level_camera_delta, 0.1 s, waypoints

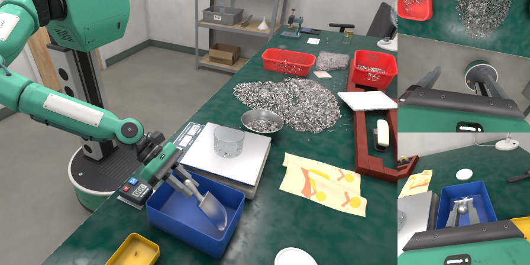R -22 526 454, 75 54 -38, -46 1 -89, 21. L 134 289 1335, 0 100 0, -48 0 -88, 110. Camera 648, 0 61 80, 100 0 0

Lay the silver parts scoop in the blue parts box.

R480535510518500535490 L500501501
